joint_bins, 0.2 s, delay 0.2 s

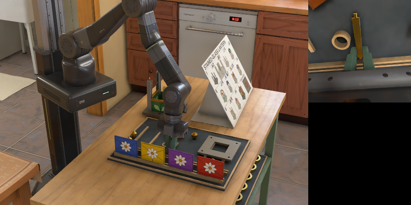R joints -10 64 76 -15 39 -90, 650 3 23, 6 -16 -99, 93 37 0, 11. Torso joints 487. Base. Camera 1669 -991 958, -66 59 -46, 67 74 -1

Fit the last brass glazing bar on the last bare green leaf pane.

126 118 132 130 134 132 1 128 128 128 128
